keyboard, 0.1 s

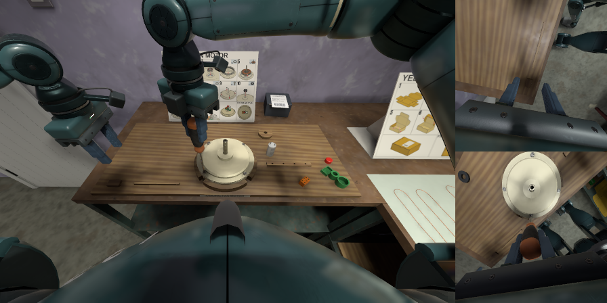R -75 241 275, 0 100 0, 84 0 -54, 29. L -301 289 263, 1 100 1, 0 1 -100, 46. Base. Head 0 48. Camera 462, 0 74 67, 100 0 0

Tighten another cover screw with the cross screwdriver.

R> s1 e13 x27
